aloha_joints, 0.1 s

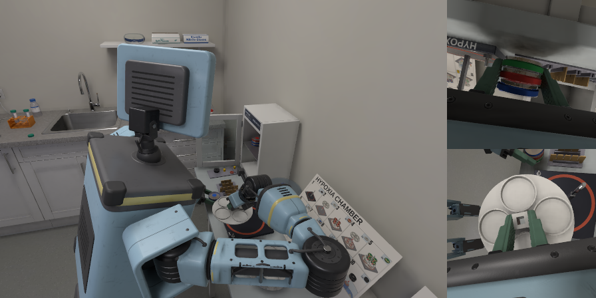R joints 112 44 -93 127 -80 54 -13, 357 -38 196, -5 58 -81, 100 6 -1, 21. L joints 42 63 -67 137 -9 -50 70, 404 187 35, 77 -35 -53, 41 91 -1, 58. Torso joints 468. Base. Camera -72 -628 850, 47 74 -49, 85 -53 2
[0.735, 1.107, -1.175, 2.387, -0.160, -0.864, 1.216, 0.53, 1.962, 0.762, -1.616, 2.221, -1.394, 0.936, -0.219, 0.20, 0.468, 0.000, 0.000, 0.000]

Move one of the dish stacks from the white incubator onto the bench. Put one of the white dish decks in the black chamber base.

[0.719, 1.098, -1.176, 2.366, -0.181, -0.850, 1.224, 0.49, 1.962, 0.762, -1.616, 2.221, -1.394, 0.936, -0.220, 0.11, 0.468, 0.000, 0.000, 0.000]
